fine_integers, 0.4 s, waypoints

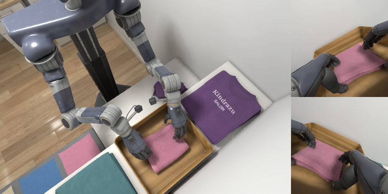R 605 -65 443, 17 24 -96, 98 -9 16, 73, tips 15 3 125, 21 91 125, 4 91 126, -13 92 122, -28 93 107. L 618 76 441, 12 -27 -95, -98 10 -16, 73, tips 15 -3 124, 21 -91 125, 4 -91 125, -13 -91 122, -28 -93 108. Base. Camera 690 -120 1286, -30 21 -93, 58 81 0
60497,-6539,44315,-22272,-20838,-4538,7342,1496,281,12452,2074,9106,12528,369,9140,12559,-1294,9186,12174,-2772,9310,10744,61821,7595,44086,19972,-22643,4425,7252,1472,-321,12414,2118,-9069,12549,369,-9077,12519,-1283,-9147,12203,-2776,-9287,10791,0,0,0

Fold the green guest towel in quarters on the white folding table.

60358,-6532,45947,-22271,-20836,-4525,7774,1497,54,12450,2130,9318,12526,448,9356,12558,-1292,9399,12172,-2731,9452,10661,61773,7605,45744,20035,-22581,4442,7763,1474,-52,12411,2115,-9320,12546,372,-9334,12518,-1281,-9361,12201,-2762,-9420,10767,39,22,-9
